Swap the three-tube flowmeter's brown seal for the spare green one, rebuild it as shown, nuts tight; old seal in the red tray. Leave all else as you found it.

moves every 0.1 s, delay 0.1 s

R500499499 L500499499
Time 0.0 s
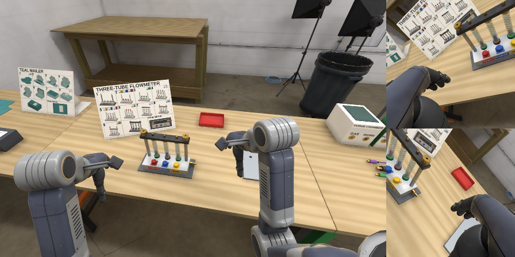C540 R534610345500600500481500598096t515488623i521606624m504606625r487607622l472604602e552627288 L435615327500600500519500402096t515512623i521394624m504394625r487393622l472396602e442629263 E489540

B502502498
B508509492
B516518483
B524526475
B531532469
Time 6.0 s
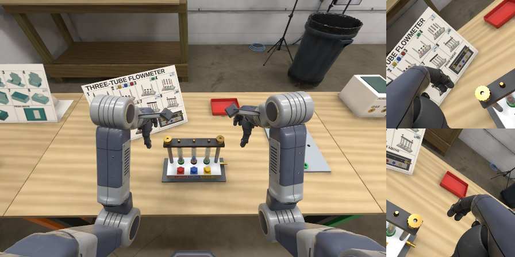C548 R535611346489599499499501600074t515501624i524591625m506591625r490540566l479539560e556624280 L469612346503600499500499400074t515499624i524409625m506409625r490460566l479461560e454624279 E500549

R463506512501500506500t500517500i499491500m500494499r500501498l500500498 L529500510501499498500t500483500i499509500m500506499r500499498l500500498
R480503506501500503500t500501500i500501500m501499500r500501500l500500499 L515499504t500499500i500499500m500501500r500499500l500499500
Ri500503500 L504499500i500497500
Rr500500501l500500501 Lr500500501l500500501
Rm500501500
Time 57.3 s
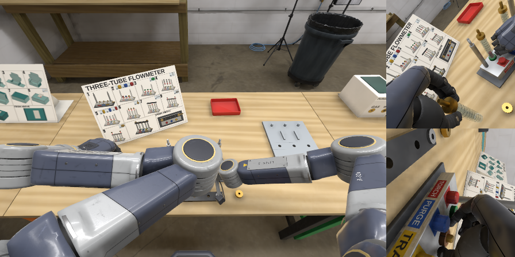C548 R501661346499571571400500498022t515521624i515573625m506543574r490540566l479539559e594584302 L442615315501600503467504406013t516469624i523441625m507441625r490457556l478458551e502575293 E500549

hold
Rt500505500i500495500
R500500500500499500500
Ri500494500
Rt501499500i501494500
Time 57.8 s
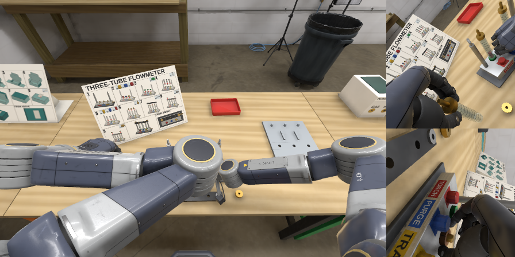C548 R501661347498571571400500497017t514525624i515571626m506543574r490540566l479539559e594584302 L442615315501600503467504406013t515469624i523441625m507441625r490457556l478458551e502575293 E500549

Ri501494500
R499500499i501493500
Ri500493499
R500500499500501500500i501492499
Rt500501500i500497499
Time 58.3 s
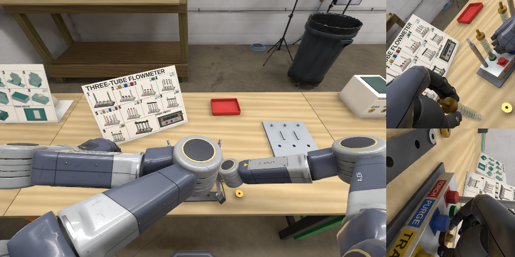C548 R501661347498571571400500497015t515523624i515564626m506543574r490540566l479539559e594584302 L442615315501600503467504406013t515469624i523441625m507441625r490457556l478458551e502575293 E500549

Rt501507499i501493498m500500499r500500499
R500499499t501512498i502487496m500500497r500500497l501500497
R500498499t502515497i503484495
Rt501511498i502487496m500500497r500500497
R500497499t501506499i501491498m500500497r500500497l501501497
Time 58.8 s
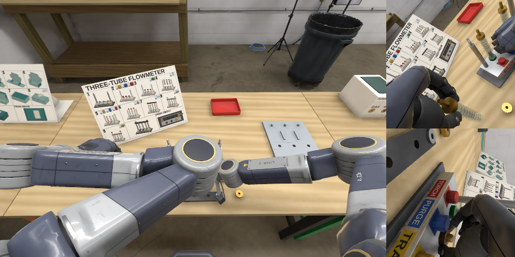C548 R501661346499571571400500498013t515525624i516562625m506543572r490540563l479539557e594583302 L442615315501600503467504406013t515469624i523441625m507441625r490457556l478458551e502575293 E500549

R500496499t501505499i501493498m500500497
Rm500500497r500500497l500500498
Rt500505499m500500497r500501498l500501498
Rt500507498i501491497m500500497r500501498
Rt500506499i501493498m500501498l500501499
